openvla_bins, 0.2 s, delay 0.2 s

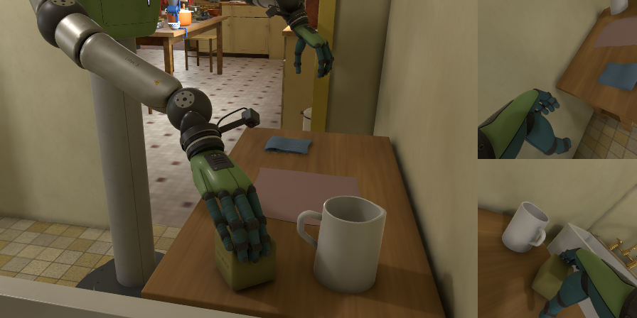R 3 119 628, 12 98 16, 45 9 -89, 96, tips 15 -12 123, 21 112 121, 4 108 125, -13 109 121, -27 101 104. L 212 -264 1264, -1 92 39, -74 -27 62, 63, tips 15 -8 124, 21 -85 125, 4 -85 125, -13 -86 122, -28 -88 109. Camera 1183, 0 -92 -39

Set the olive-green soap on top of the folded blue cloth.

125 126 135 132 130 132 242 128 128 128 128 125 129 128 127 128 128 128 128 128 128 128 128 128 128 128 128 128 167 128 128 128 128 128 128 128 128 128 128 128 128 128 128 128
